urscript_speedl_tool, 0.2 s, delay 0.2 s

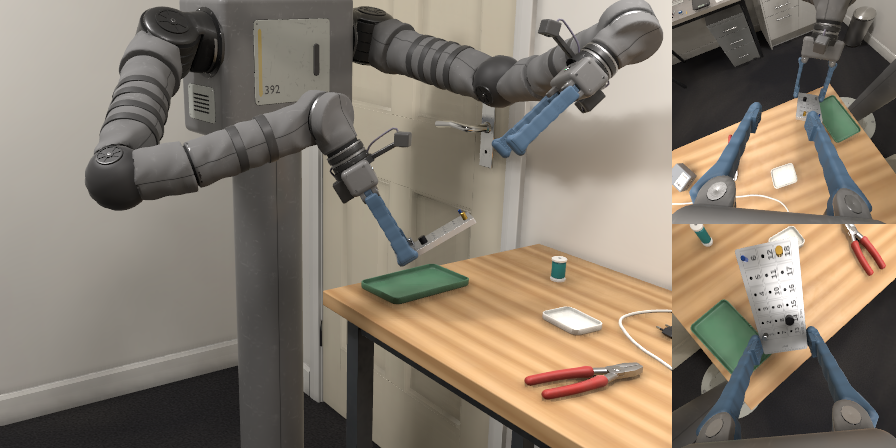R 112 413 1263, 52 84 -12, -2 -13 -99, 69. L 270 230 1225, -72 66 -20, -5 24 97, 70. Camera 522, 0 28 96, 100 0 0

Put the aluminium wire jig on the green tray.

speedl(in_tool([0.009, -0.083, 0.013, 0.16, -0.41, -0.44]), a=5) # right
rq_move(133) # right
speedl(in_tool([0.003, -0.001, 0.000, 0.00, 0.00, 0.00]), a=5) # left
rq_move(112) # left
